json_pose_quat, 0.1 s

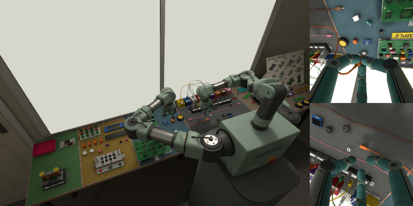R 489 -112 103, 3 -31 -95, 21 93 -29, 25, tips 0 -21 147, 18 10 147, -18 10 147. L 496 201 204, 28 -19 -94, -37 88 -29, 5, tips 0 9 144, 11 -4 145, -11 -4 145. Base. Camera -305 588 1099, 70 -25 -67, -35 -94 -2
{"right": {"position": [0.489, -0.112, 0.103], "rotation": [0.033, 0.103, 0.982, -0.153], "gripper": 0.025, "thumb": [0.000, -0.021, 0.147], "index": [0.018, 0.010, 0.147], "middle": [-0.018, 0.010, 0.147]}, "left": {"position": [0.496, 0.201, 0.204], "rotation": [0.121, -0.210, 0.962, -0.125], "gripper": 0.005, "thumb": [0.000, 0.009, 0.144], "index": [0.011, -0.004, 0.145], "middle": [-0.011, -0.004, 0.145]}, "base": [0.000, 0.000, 0.000]}

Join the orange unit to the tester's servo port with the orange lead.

{"right": {"position": [0.488, -0.105, 0.076], "rotation": [0.009, 0.047, 0.972, -0.232]}, "left": {"gripper": 0.003, "thumb": [0.001, 0.008, 0.144], "index": [-0.010, -0.001, 0.133], "middle": [0.010, -0.001, 0.133]}}
